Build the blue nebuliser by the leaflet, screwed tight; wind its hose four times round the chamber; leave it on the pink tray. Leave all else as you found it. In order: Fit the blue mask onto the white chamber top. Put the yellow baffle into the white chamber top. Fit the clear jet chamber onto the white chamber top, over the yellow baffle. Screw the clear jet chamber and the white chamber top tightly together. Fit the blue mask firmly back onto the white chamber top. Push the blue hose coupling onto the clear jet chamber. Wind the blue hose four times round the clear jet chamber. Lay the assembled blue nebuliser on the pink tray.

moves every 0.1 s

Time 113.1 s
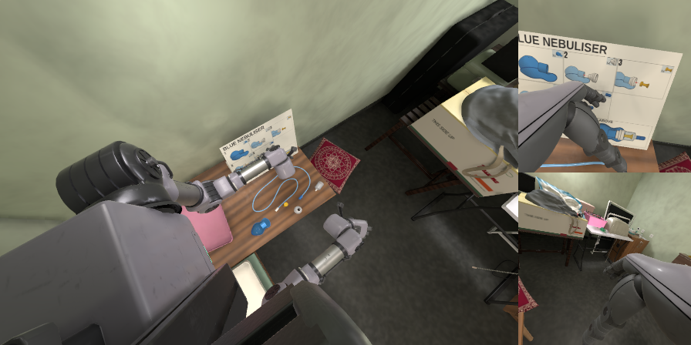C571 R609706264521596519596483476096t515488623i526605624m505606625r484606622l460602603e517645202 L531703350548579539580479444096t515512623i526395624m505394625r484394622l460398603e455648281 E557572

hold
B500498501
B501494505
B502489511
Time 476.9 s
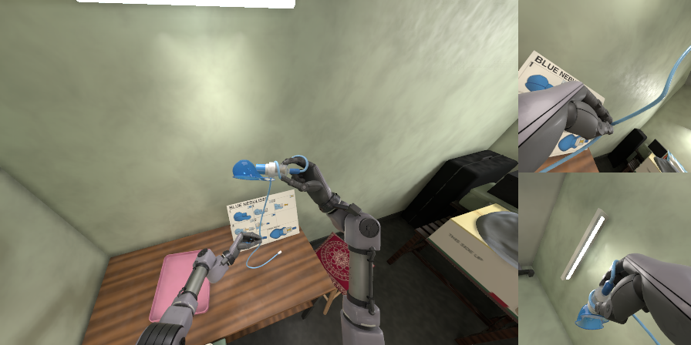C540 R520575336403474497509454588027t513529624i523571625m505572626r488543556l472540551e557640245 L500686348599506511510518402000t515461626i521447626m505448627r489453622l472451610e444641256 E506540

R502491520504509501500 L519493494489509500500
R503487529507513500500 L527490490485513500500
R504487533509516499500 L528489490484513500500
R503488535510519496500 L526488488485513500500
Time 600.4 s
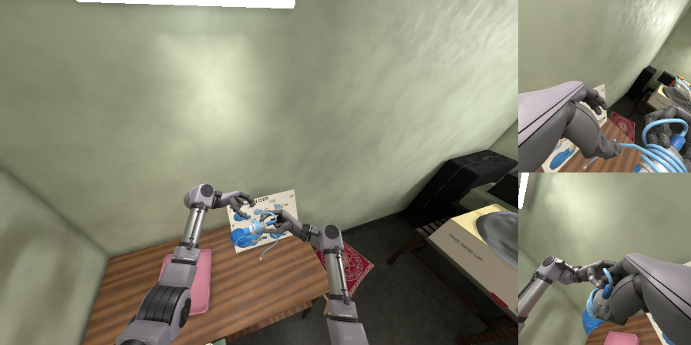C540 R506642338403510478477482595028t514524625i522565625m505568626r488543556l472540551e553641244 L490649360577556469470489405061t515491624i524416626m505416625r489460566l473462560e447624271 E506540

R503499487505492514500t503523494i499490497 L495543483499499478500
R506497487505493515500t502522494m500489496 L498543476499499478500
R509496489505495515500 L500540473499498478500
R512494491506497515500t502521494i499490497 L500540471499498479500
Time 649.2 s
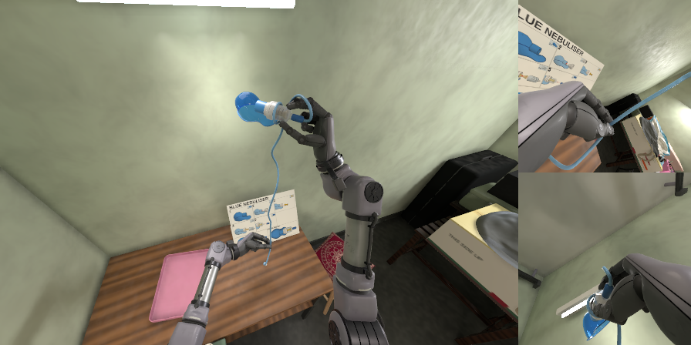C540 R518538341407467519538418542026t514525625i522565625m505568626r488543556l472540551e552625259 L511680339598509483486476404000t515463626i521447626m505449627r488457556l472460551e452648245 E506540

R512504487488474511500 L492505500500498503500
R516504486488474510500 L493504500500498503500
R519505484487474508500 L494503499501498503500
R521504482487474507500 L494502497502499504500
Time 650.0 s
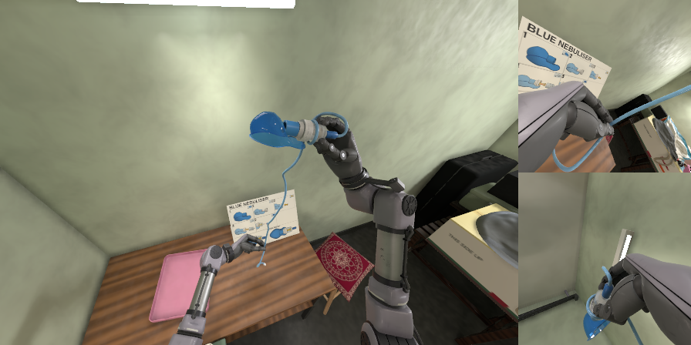C540 R535541324421447469501449586026t514525625i522565625m505568626r488543556l472540551e571629253 L504682338597521488493478403000t515463626i521447626m505449627r488457556l472460551e451652239 E506540

R526508470486473495500 L484499496502498507500
R524510468486474492500 L480499496503496508500
R523513465486475490500 L476499495503495508500
R522517462486476486500 L473500492503492509500
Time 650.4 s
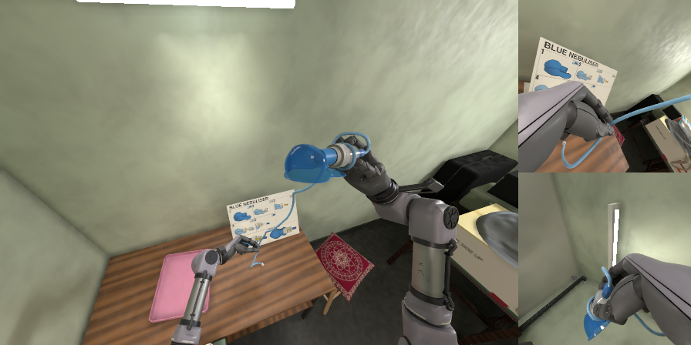C540 R545545311430446453464469588026t514525625i522565625m505568626r488543556l472540551e588630246 L496682337595532494500481402000t515463626i521447626m505449627r488457556l472460551e448655234 E506540

R521521461486478483500 L472501489503490508500
R519525459487480481500 L469502487504486508500
R517528458488483480500 L465502488505482507500
R515530458489485478500 L459498488509479508500
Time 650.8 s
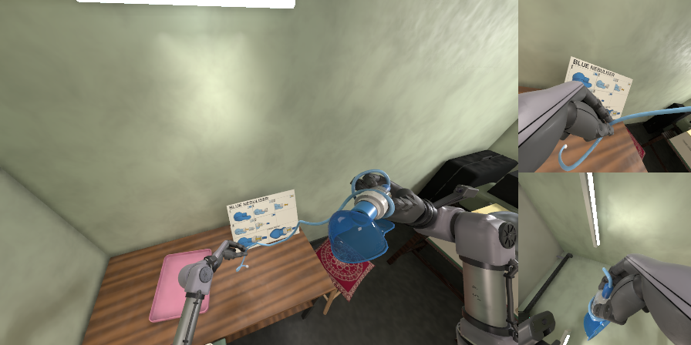C540 R553555294432453444437498577026t514525625i522565625m505568626r488543556l472540551e606627234 L483683333590543513521487403000t515463626i521447626m505449627r488457556l472460551e446659220 E506540

R513532457491486476500 L455494488512477508500
R510532458494488477500 L453490488516477508500
R508530460497489477500 L455486488520478509500
R507525464500491479500 L462484486523481509500
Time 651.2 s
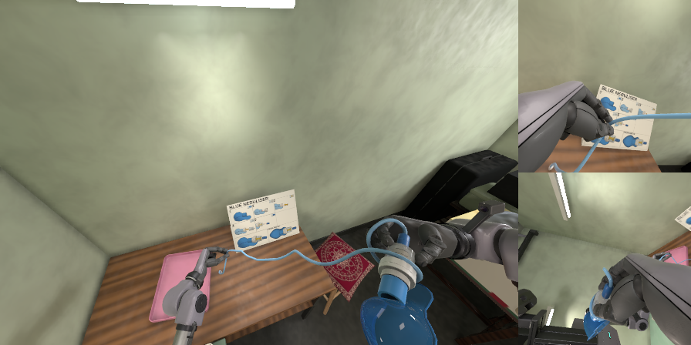C540 R557568276430468436429528564026t514525625i522565625m505568626r488543556l472540551e619620221 L463679329574546549550511414000t515463626i521447626m505449627r488457556l472460551e445662203 E506540

R506519468502492481500 L469484485524484509500
R504510480503495488500 L483490489516490505500
R501504492 L494496495507496502500
hold
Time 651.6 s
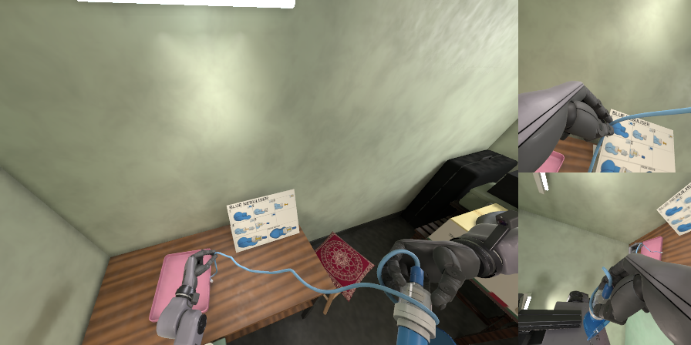C540 R559574267430483431431540560026t514525625i522565625m505568626r488543556l472540551e625615216 L455674326562538568559533427000t515463626i521446626m505449627r488457556l472460551e445661194 E506540

hold
hold
hold
R504495497501501500500
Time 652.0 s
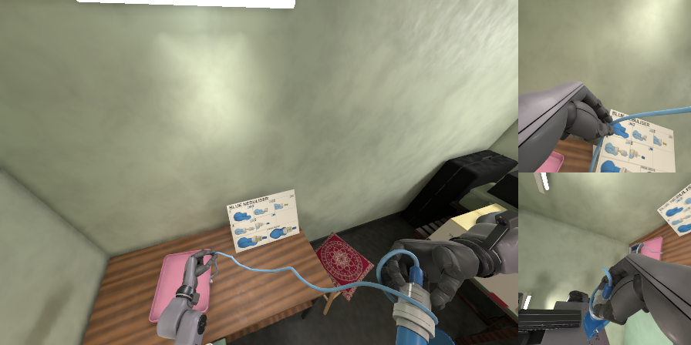C540 R559574267430483431431540560026t514525625i522565625m505568626r488543556l472540551e624616216 L455674326562538568560534427000t515463626i521446626m505449627r488457556l472460551e445661194 E506540

R508491494501502499500
R510489494501503499500
R508491495502503499500
R506493496
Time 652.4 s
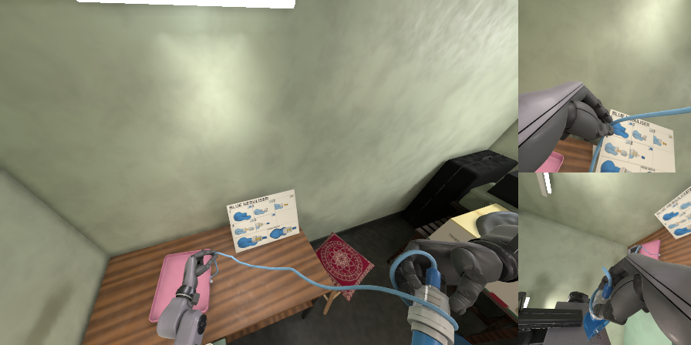C540 R562570265427486433434540563026t514525625i522565625m505568626r488543556l472540551e629609211 L455674326562538568559534427000t515463626i521446626m505449627r488457556l472460551e445661194 E506540

R504495497
hold
R501499499500500500500
hold
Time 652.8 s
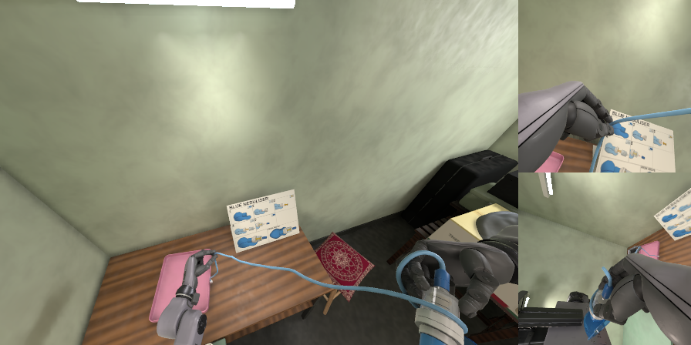C540 R563569264427486433434539564026t514525625i522565625m505568626r488543556l472540551e630607210 L455674326562538568560534427000t515463626i521447626m505449627r488457556l472460551e445661194 E506540

R501500500
hold
R500499502500500501500 L503502503499501500500
R500496507501502503500 L513507510497505500500
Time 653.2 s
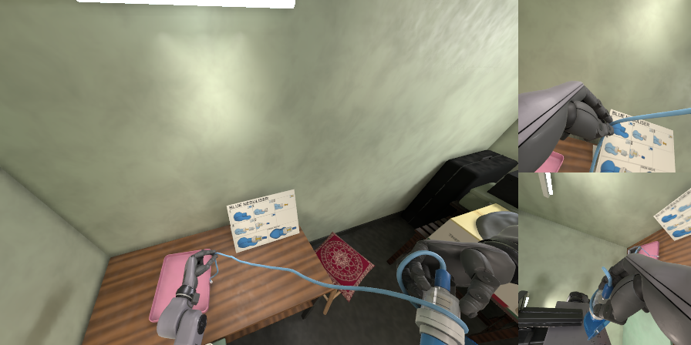C540 R563569264427486433434539564026t514525625i522565625m505568626r488543556l472540551e630607210 L455675326563539568559533427000t515463626i521447626m505449627r488457556l472460551e445661195 E506540

R501492513503504506500 L524512517494510499500
R502489518504505509500 L534514522492515498500
R502488521504506510500 L538515522491518498500
R503488524505507511500 L542516522490519498500
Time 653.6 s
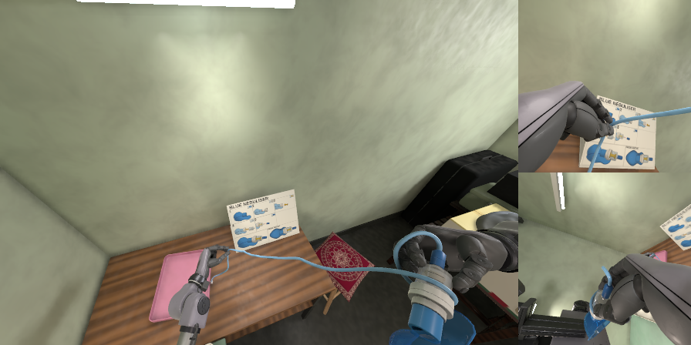C540 R564565271424481437435529570026t514525625i522565625m505568626r488543556l472540551e628610214 L468680333575543551545524414000t515463626i521446626m505449627r488457556l472460551e446661206 E506540

R504488526506508512500 L543517521490520498500
R505488529506509514500 L545517519490521497500
R505488532507510515500 L544517516490521497500
R505489536508512516500 L544517512490521497500
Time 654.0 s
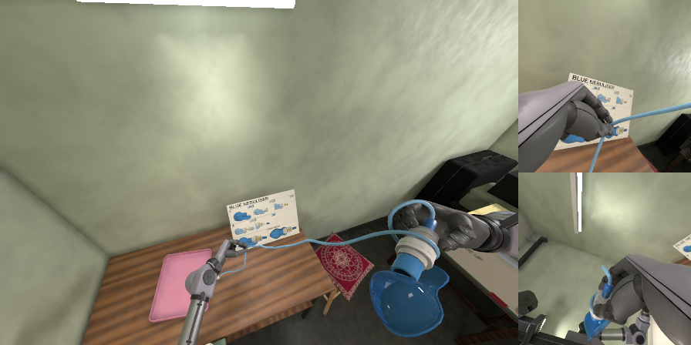C540 R566560284421472445440510580026t514525625i522565625m505568626r488543556l472540551e623615220 L487688340587544522520510402000t515463626i521446626m505449627r488457556l472460551e448658224 E506540

R505490536508513516500 L539515508491520498500
R503492533508513516500 L531512504493517498500
R501493529508511515500 L522509501494513498500
R499495523506509512500 L513506498496508498500
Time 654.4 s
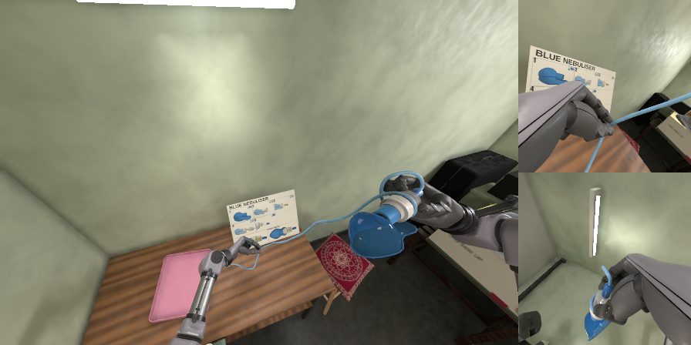C540 R567556298420461454455488588026t514525625i522565625m505568626r488543556l472540551e616621227 L501693341591542496496500400000t515463626i521446626m505449627r488457556l472460551e451652239 E506540

R498497517505507509500 L507503499498505499500
R498499509 L503502499
L501501500499501500500
R500499500500500501500
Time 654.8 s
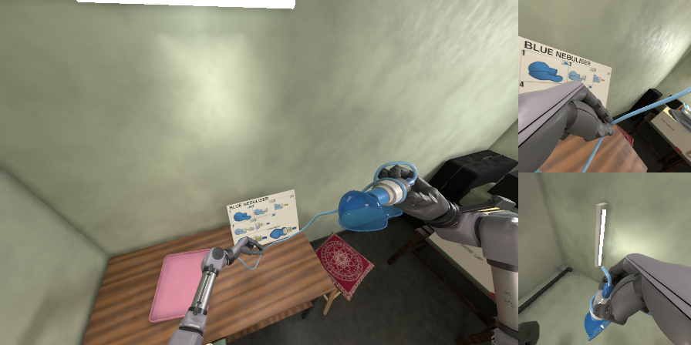C540 R566555302421457457462481590026t514525625i522565625m505568626r488543556l472540551e612623230 L502694340591541491492498400000t515463626i521446626m505449627r488457556l472460551e451650242 E506540

hold
hold
hold
hold
R496498507503503505500 L503500501500500499500
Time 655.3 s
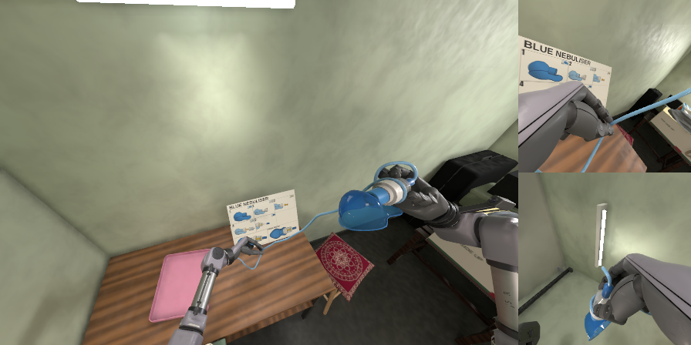C540 R566555302421456457462480590026t514525625i522565625m505568626r488543556l472540551e612623230 L502694340591541491492497400000t515463626i521446626m505449627r488457556l472460551e451650242 E506540

R492496515506506511500 L507501501499500497500
R486494522508508516500 L510501503499500496500
R481492525509509519500 L513501503498499495500
R476492526510511519500 L513500503498498495500
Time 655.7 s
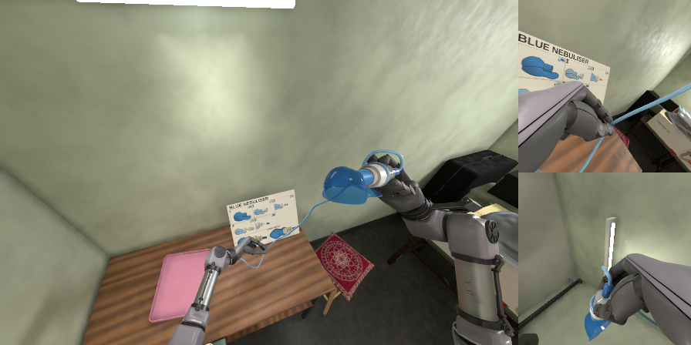C540 R562552311426446460477465591026t514525625i522565625m505568626r488543556l472540551e601629237 L506694341593536491492496400000t515463626i521446626m505449627r488457556l472460551e452648245 E506540

R471491525510513519500 L512500502498498494500
R465490524511515518500 L511500501497498494500
R461489522511517517500 L509498501496498493500
R459488518511520513500 L508496501497499493500
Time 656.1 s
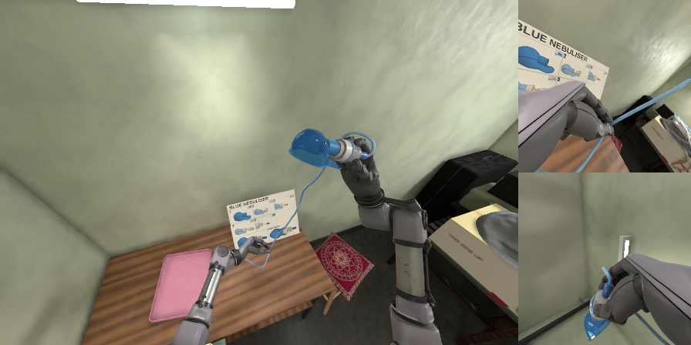C540 R548548321434434464506448585026t514525625i522565625m505568626r488543556l472540551e579634247 L511693341596527492494493400000t515463626i521446626m505449627r488457556l472460551e454647247 E506540

R458487514511521509500 L506494500497499493500
R459486510512523505500 L506492498497499493500
R463487507512523503500 L505491497498500493500
R467487504512523500500 L506490496498501493500
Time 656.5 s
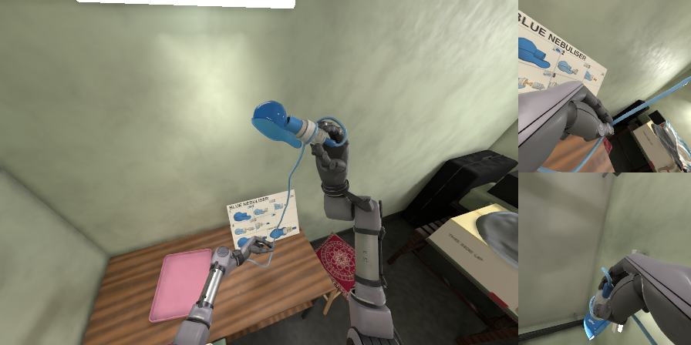C540 R532543325430433474536437569026t514525625i522565625m505568626r488543556l472540551e560632253 L514690341598517492494490401000t515463626i521446626m505449627r488457556l472460551e454647247 E506540

R472488503512522497500 L506489497499501494500
R476488501513523495500 L508489496499501495500
R479489501513523495500 L508490496499502495500
R480490501513522494500 L507490495499502495500
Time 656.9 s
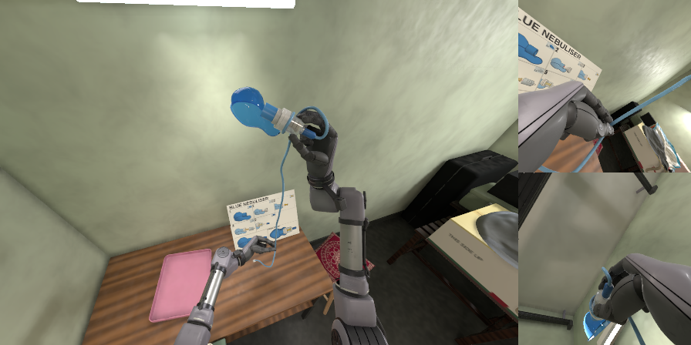C540 R521538327421440487550425543026t514525625i522565625m505568626r488543556l472540551e553628257 L517685339599509490491488401000t515463626i521446626m505449627r488457556l472460551e455648245 E506540

R482491501513522493500 L506491495499502495500
R485493501513521492500 L505492495499502496500
R486494502513521492500 L504493496500502497500
R487495503512521492500 L502494496500502497500
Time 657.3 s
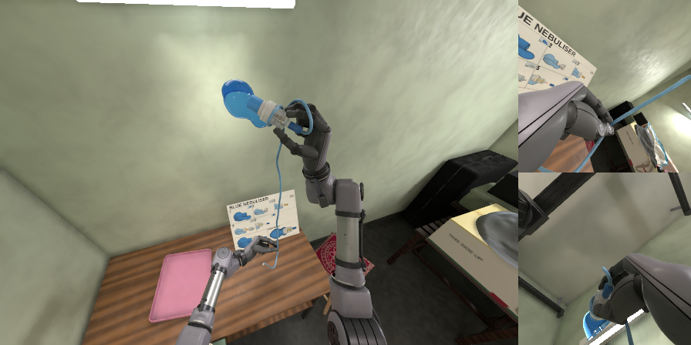C540 R514536328413450503550414512026t514525625i522565625m505568626r488543556l472540551e551624259 L519681337599503488488488401000t515463626i521446626m505449627r488457556l472460551e455648244 E506540

R487496503512521491500 L501496496
R488499504512521490500 L499497496500502498500
R489500506512521490500 L498498496500502499500
R490501508512521490500 L497500497
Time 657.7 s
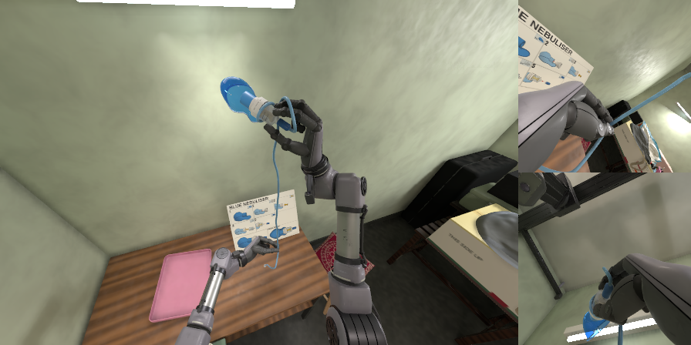C540 R509535331411460522537409484026t514525625i522565625m505568626r488543556l472540551e550622261 L519680336599501485485488402000t515463626i521446626m505449627r488457556l472460551e455649243 E506540

R492503508511520489500 L496502496500501501500
R495505510510520487500 L496503496500502501500
R499506511509520486500 L494505497500502502500
R505508513508521486500 L492507499501501503500
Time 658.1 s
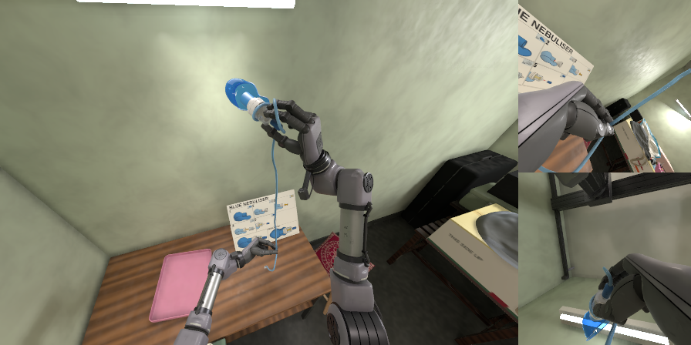C540 R507538335414471542513408463026t515525625i522565625m505568626r488543556l472540551e551621262 L517681334599502483484488402000t515463626i521446626m505449627r488457556l472460551e454649243 E506540

R511510515506520485500 L488509501501501505500
R518512517504520484500 L485511503502501506500
R525513517502520483500 L484511506502501507500
R533515517500520483500 L484512507503501508500
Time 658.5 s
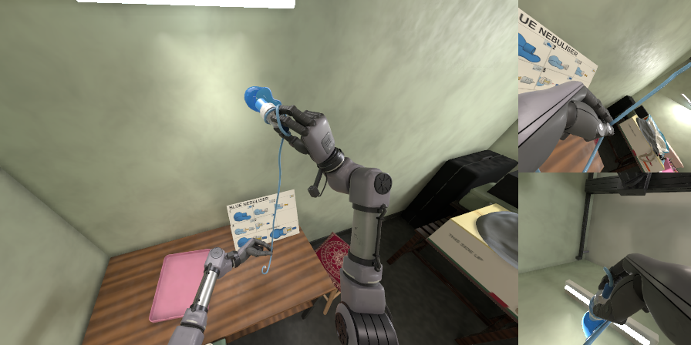C540 R514543343424485564481411457026t515525625i522565625m505568626r488543556l472540551e556621262 L511685335598510482483489402000t515463626i521446626m505449627r488457556l472460551e451649244 E506540

R539517515498520483500 L484512508504501509500
R543517513496519484500 L487511509505502510500
R547518510494519484500 L490509508506503510500
R549519507493520485500 L494507507506504510500
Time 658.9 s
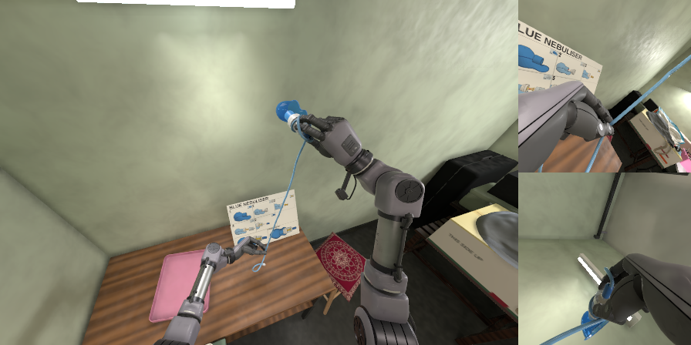C540 R532551349443505582451418471026t515525625i522565625m505568626r488543556l472540551e567622259 L506690339595524481482493402000t515463626i521446626m505450627r488457556l472460551e448646250 E506540

R549518504493519486500 L498505505506504509500
R550519501493519486500 L501504503507505510500
R549519498493519487500 L505502502508506509500
R548520494492519488500 L505501501508507509500
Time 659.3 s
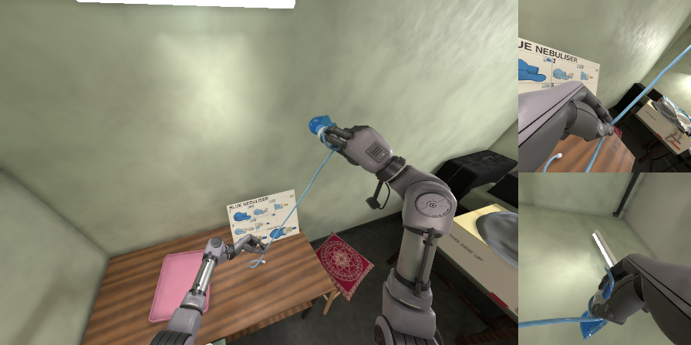C540 R553560350469523592431427495026t516525625i522565625m505567626r488543556l472540551e577625255 L506692340590538477476500403000t515463626i521446626m505450627r488457556l472460551e450643253 E506540

R547520492491519489500 L505501501508507509500
R543519490491517490500 L506500501507506508500
R537518489492514491500 L505501501507506507500
R531515488493511493500 L503501500506505506500
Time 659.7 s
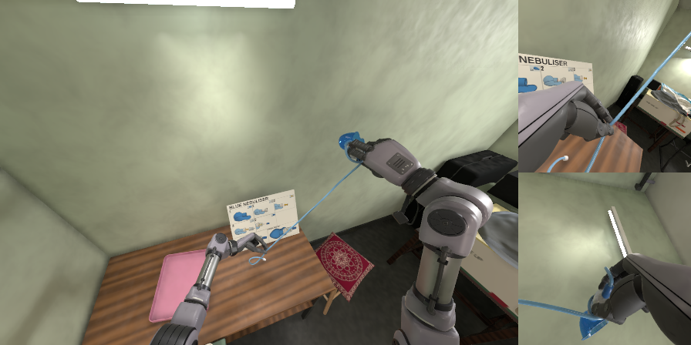C540 R572569346495537593424438521026t518525625i522565625m505567626r488543556l472540551e585628249 L508692340583550474467507406000t515463626i521446626m505450626r488457556l472460551e452641256 E506540

R524512490494509495500 L502501500505504505500
R513507494496506497500
R505502498 L500501500501501502500
hold
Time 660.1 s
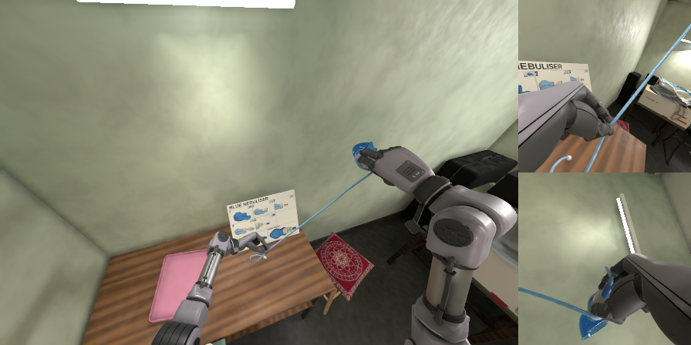C540 R578573343505542590424443531026t518525625i522565625m505567626r488543556l472540551e588629246 L508692341579555474463510408000t515463626i521446626m505450626r488457556l472460551e453640256 E506540

hold
hold
hold
hold
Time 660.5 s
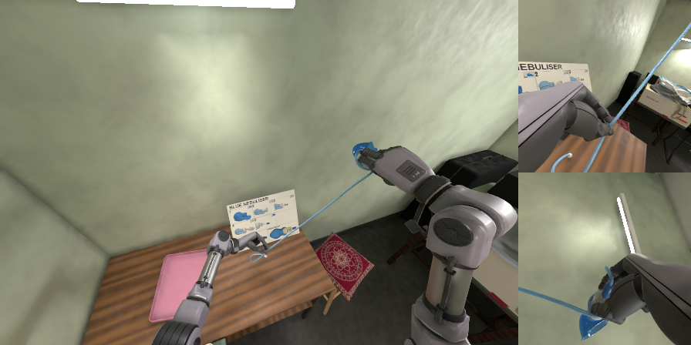C540 R578573343505542590424443531026t518525625i522565625m505567626r488543556l472540551e588629246 L508692341579556474462510408000t515463626i521446626m505450626r488457556l472460551e453640256 E506540

hold
hold
hold
hold
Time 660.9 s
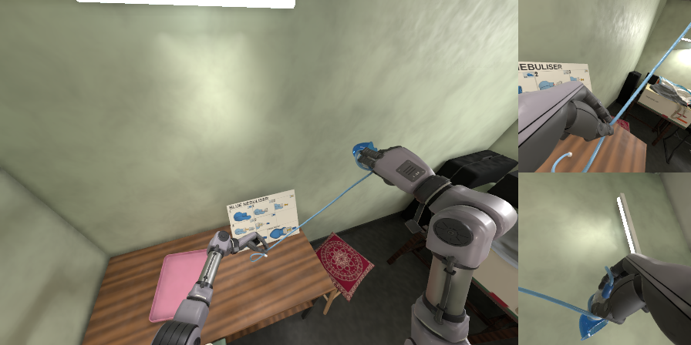C540 R578573343505542590424443531026t518525625i522565625m505567626r488543556l472540551e588629246 L508692341579556474462510408000t515463626i521446626m505450626r488457556l472460551e453640256 E506540

hold
R501498500499499505500
R502497500497498511500
R504496501496498515500
